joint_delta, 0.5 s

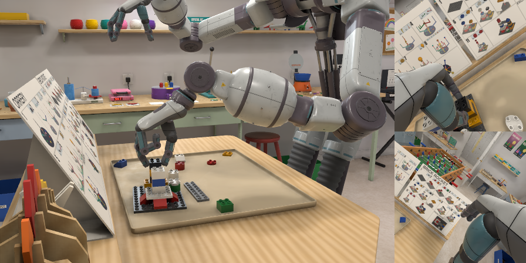R joints 66 57 -34 120 56 -94 43, 650 -300 428, 0 0 -100, 100 0 0, 119, tips 21 -14 152, 30 130 154, 6 130 155. L joints 38 27 -23 96 27 -72 13, 748 206 91, 1 -1 -100, -98 21 -1, 17, tips 21 -33 153, 23 -83 154, 9 -56 78. Torso joints 543. Camera 1064 1140 390, -42 -88 -22, -90 43 -1

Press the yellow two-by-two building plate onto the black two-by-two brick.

R499500499499500500500500t500500500i500500500m500500500 L505503502511504485503513t500509500i499491500m500503511
